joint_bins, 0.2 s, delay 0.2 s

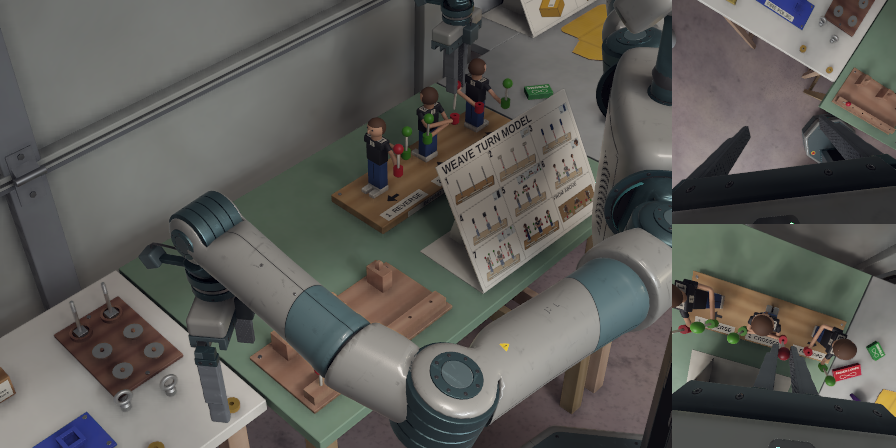R joints 80 94 -83 115 -93 88 49, 397 -588 214, -1 -4 -100, -47 -88 4, 20. L joints 101 55 -84 87 -84 105 -148, 628 427 381, 0 0 -100, 0 -100 0, 128. Torso joints 776. Base. Camera 304 1227 1357, 16 -74 -65, -98 -17 -5

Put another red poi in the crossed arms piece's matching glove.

126 127 127 127 127 125 128 24 128 128 128 128 128 128 128 255 128 128 128 128
